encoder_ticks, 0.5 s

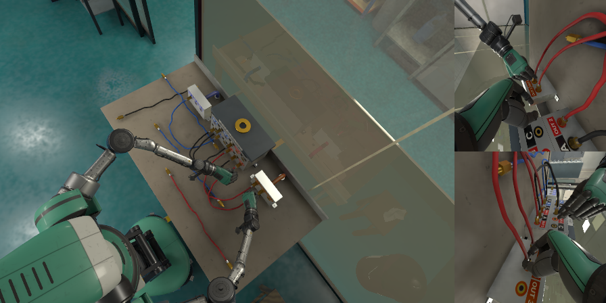R joints 91 25 -129 61 43 12 -5, 693 -107 74, 79 -1 -61, 1 100 0, 0, tips 17 35 125, 16 56 126, 7 44 64, -10 43 57, -22 41 52. L joints 97 30 -122 82 3 -5 32, 649 41 135, 81 0 -58, 1 100 1, 7, tips 15 -31 125, 16 -62 125, 6 -43 74, -10 -40 66, -21 -39 59. Torso joints 335. Base. Camera 323 -165 1354, 28 24 -93, 81 -58 9
3086,2333,577,2744,2542,2188,1994,0,17,35,125,16,56,126,7,44,64,-10,43,57,-22,41,52,3157,2384,656,2982,2079,1988,2417,7,15,-31,125,16,-62,125,6,-43,74,-10,-40,66,-21,-39,59,335,0,0,2048

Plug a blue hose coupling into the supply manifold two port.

3080,2287,535,2652,2538,2240,2049,0,16,50,119,18,42,120,7,45,63,-10,44,56,-22,41,51,3155,2373,652,2961,2085,2001,2420,7,15,-31,124,15,-62,125,6,-44,74,-10,-40,65,-21,-39,59,335,0,0,2048
